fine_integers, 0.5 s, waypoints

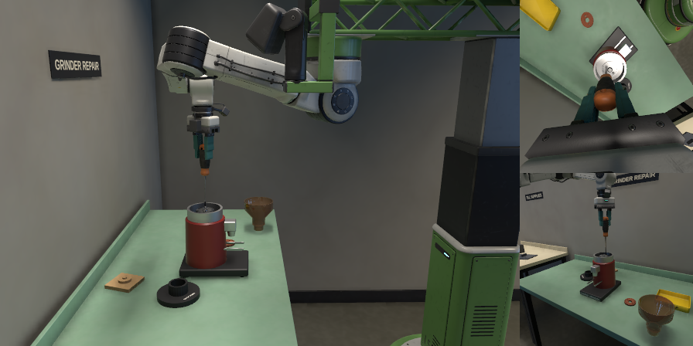R 679 -229 382, 0 0 -100, -80 59 0, 31. Base. Camera 541 1062 640, -3 -97 -24, -100 3 0
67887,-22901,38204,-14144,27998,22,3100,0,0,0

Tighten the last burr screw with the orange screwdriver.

67850,-22917,37399,-6986,30607,31,2142,2,1,0
